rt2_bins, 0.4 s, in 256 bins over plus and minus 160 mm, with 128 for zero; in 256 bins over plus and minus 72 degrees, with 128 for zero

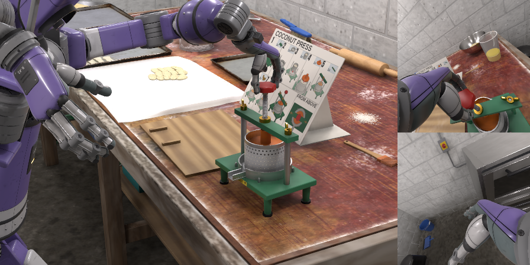R 303 -459 1324, 72 32 -61, 12 -93 -34, 96, tips 15 -12 123, 21 106 124, 4 106 125, -13 107 122. L 585 268 1109, 1 0 -100, -71 -70 -1, 49, tips 15 -14 125, 23 -78 125, 7 -78 125, -10 -40 66. Base. Camera 470 -1335 1678, -3 92 -40, 100 3 -3

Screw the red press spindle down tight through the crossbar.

0 128 128 128 128 128 128 0 128 128 128 128 128 128 128 128 128 128 128 128 128 128 128 128 128 129 176 129 113 125 128 134 127 127 134 126 128 128 126 128 128 128
